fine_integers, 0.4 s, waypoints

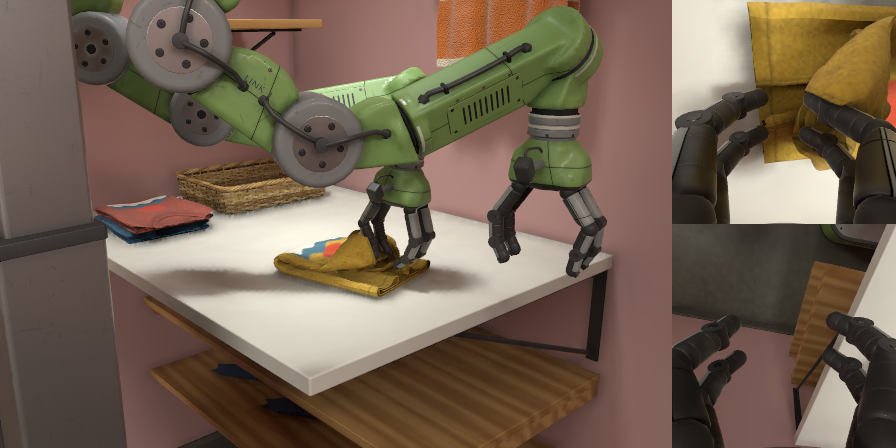R 394 -378 921, 0 1 -100, -18 98 1, 72, tips 18 -44 147, 18 44 147, -18 44 147, -18 -44 147. L 432 -91 846, -1 12 -99, -17 98 12, 28, tips 18 23 146, 18 -21 146, -18 -22 146, -18 22 146. Base. Camera -351 -797 1193, 66 70 -27, 73 -68 -1
39387,-37752,92077,-2761,31285,119,7191,1849,-4404,14656,1842,4387,14681,-1842,4436,14669,-1842,-4442,14693,43161,-9098,84558,2619,-31205,-1911,2849,1833,2339,14598,1842,-2110,14601,-1842,-2169,14592,-1842,2236,14610,0,0,0

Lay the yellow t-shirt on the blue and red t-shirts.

39385,-37749,92081,-2760,31284,115,7225,1849,-4447,14656,1842,4422,14682,-1842,4471,14669,-1842,-4477,14694,43190,-9252,84601,2620,-31237,-1631,2946,1834,2330,14571,1842,-2212,14602,-1842,-2105,14576,-1842,2183,14547,-1,-1,0
